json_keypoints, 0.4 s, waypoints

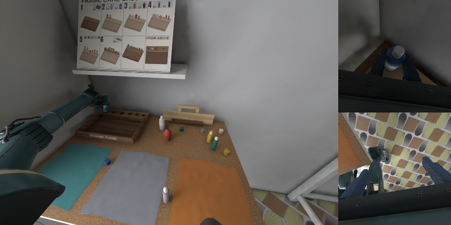R 255 -352 180, 0 1 -100, 0 -100 -1, 110. L 622 668 94, 60 48 -64, 61 -79 -1, 33. Base. Head 18 33. Camera 114 28 472, 80 26 -55, 31 -95 0
{"right": {"points": [255.5, -352.8, 300.3, 255.3, -286.9, 180.8, 255.2, -416.9, 179.9]}, "left": {"points": [549.8, 610.6, 170.9, 638.3, 647.3, 93.9, 606.0, 688.7, 94.4]}, "base": [0.0, 0.0, 0.000], "head": [0.314, 0.578]}

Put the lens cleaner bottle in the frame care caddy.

{"right": {"points": [255.0, -351.7, 299.8, 255.1, -286.6, 179.9, 255.0, -416.6, 179.8]}, "left": {"points": [549.2, 611.3, 168.8, 636.5, 649.5, 92.1, 607.8, 686.5, 92.2]}, "base": [-0.3, 0.0, 0.000], "head": [0.305, 0.584]}
